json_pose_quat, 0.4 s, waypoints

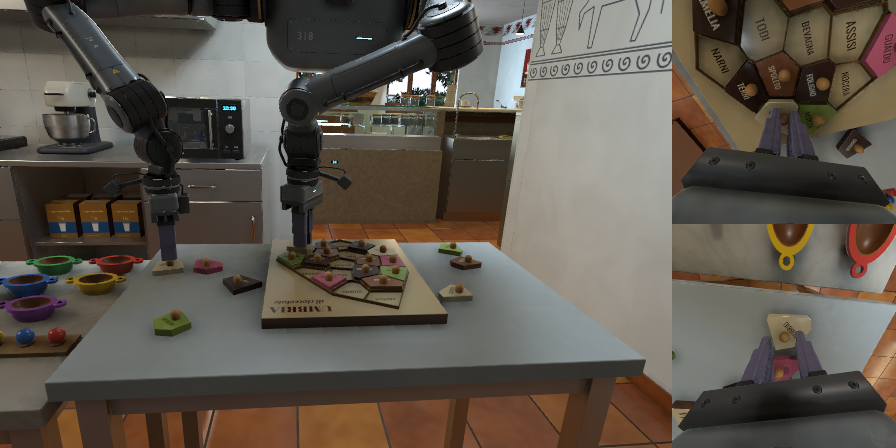R 293 -350 45, 0 0 -100, -96 -28 0, 33. L 267 -80 59, 0 0 -100, 89 -46 0, 14. Base. Camera 1106 -99 349, -95 10 -29, 10 99 3
{"right": {"position": [0.293, -0.350, 0.045], "rotation": [0.002, -0.801, 0.599, 0.001], "gripper": 0.033}, "left": {"position": [0.267, -0.080, 0.059], "rotation": [0.001, 0.855, 0.519, -0.002], "gripper": 0.014}, "base": [0.000, 0.000, 0.000]}

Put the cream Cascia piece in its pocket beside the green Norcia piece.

{"right": {"position": [0.292, -0.350, 0.029], "gripper": 0.011}, "left": {"position": [0.268, -0.079, 0.047], "rotation": [0.001, 0.858, 0.513, -0.002], "gripper": 0.033}}
